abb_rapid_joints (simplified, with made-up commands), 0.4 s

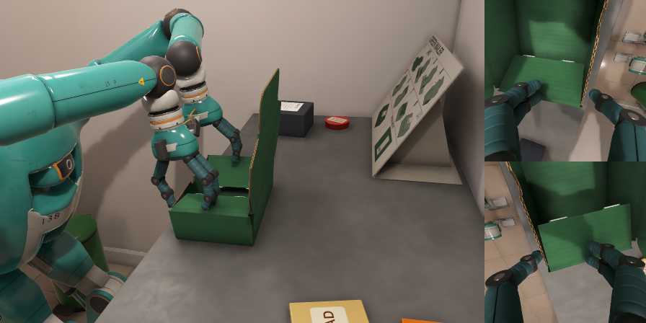R joints 142 56 -91 99 104 -86 77, 533 -88 933, 17 -7 -98, 98 -10 18, 66, tips 0 -43 146, 12 42 147, -12 39 145. L joints 146 58 -96 103 106 -84 77, 520 100 933, 17 9 -98, -98 -9 -18, 73, tips 0 46 145, 12 -45 146, -12 -44 147. Torso joints 330. Base. Camera 829 -660 1321, -28 85 -44, 96 28 -7
T_ROB_R: MoveAbsJ [142.1,56.3,-91.4,98.9,103.8,-86.4,77.2], v10, fine, tool0;
T_ROB_R: g_MoveTo 66.4;
T_ROB_R: Set_thumb [0.0,-43.0,145.8];
T_ROB_R: Set_index [11.5,41.5,146.8];
T_ROB_R: Set_middle [-11.5,39.4,145.1];
T_ROB_L: MoveAbsJ [145.9,58.3,-96.4,102.6,105.8,-84.1,77.3], v10, fine, tool0;
T_ROB_L: g_MoveTo 73.3;
T_ROB_L: Set_thumb [0.0,45.8,145.2];
T_ROB_L: Set_index [11.5,-44.7,146.4];
T_ROB_L: Set_middle [-11.5,-44.4,146.8];
Set_torso [330.1];
Set_base [0.0,0.0,0.0];

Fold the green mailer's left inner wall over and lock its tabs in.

T_ROB_R: MoveAbsJ [140.8,56.2,-91.7,97.7,104.7,-86.1,75.7], v20, fine, tool0;
T_ROB_R: g_MoveTo 64.9;
T_ROB_R: Set_thumb [0.0,-40.6,145.3];
T_ROB_R: Set_index [11.5,41.3,146.3];
T_ROB_R: Set_middle [-11.5,43.0,149.1];
T_ROB_L: MoveAbsJ [147.5,58.8,-96.2,100.0,109.9,-85.7,74.2], v50, fine, tool0;
T_ROB_L: g_MoveTo 73.7;
T_ROB_L: Set_thumb [0.0,46.1,145.2];
T_ROB_L: Set_index [11.5,-44.8,146.3];
T_ROB_L: Set_middle [-11.5,-44.6,148.6];
Set_torso [329.1];
Set_base [0.0,0.1,0.0];
